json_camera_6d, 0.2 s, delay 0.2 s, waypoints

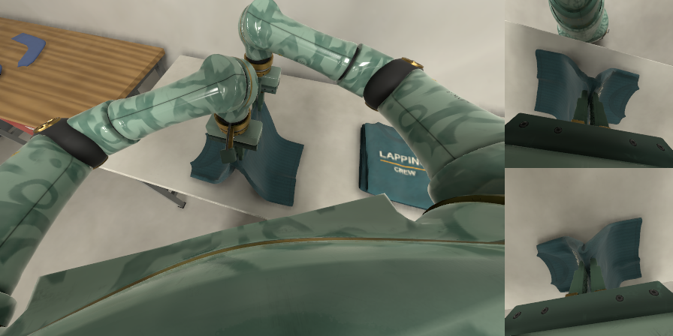R 16 -197 532, 0 45 89, 96 25 -13, 7. L -38 -37 451, 0 45 89, -96 -25 12, 6. Base. Camera 591, 0 -44 -90
{"right": {"position": [0.016, -0.197, 0.532], "rotation": [0.281, -0.856, 0.434, 0.960, 0.248, -0.131], "gripper": 0.007}, "left": {"position": [-0.038, -0.037, 0.451], "rotation": [-0.279, 0.858, -0.432, -0.960, -0.250, 0.122], "gripper": 0.006}, "base": [0.000, 0.000, 0.000]}

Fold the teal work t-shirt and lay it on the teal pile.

{"right": {"position": [0.016, -0.202, 0.522], "rotation": [0.295, -0.854, 0.429, 0.956, 0.262, -0.134], "gripper": 0.006}, "left": {"position": [-0.038, -0.042, 0.441], "rotation": [-0.292, 0.856, -0.426, -0.956, -0.265, 0.124], "gripper": 0.004}, "base": [0.000, 0.000, 0.000]}
